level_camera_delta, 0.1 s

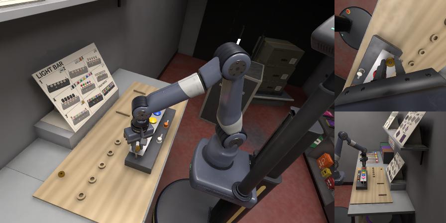R -18 653 522, 0 100 0, -85 0 -53, 24. Base. Camera 795, 11 63 77, 99 -17 0

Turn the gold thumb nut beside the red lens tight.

R500501502500556500476
